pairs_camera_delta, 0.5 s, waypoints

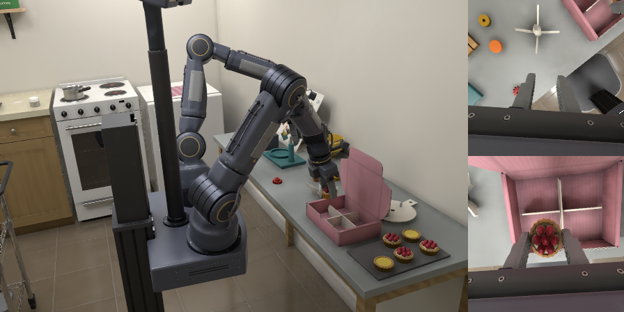R 316 118 1413, 29 85 44, 33 34 -88, 44. L 233 -69 1565, 24 93 28, -43 36 -83, 30. Base. Camera 786, -5 -92 -38

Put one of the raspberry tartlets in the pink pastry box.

R: position x=+51 y=+5 z=+34 grip=-1 | L: position x=+0 y=+0 z=-1 rotation rx=+0.2 ry=-0.2 rz=+0.0 | base forward=+0 left=+0 turn_left=+0.0
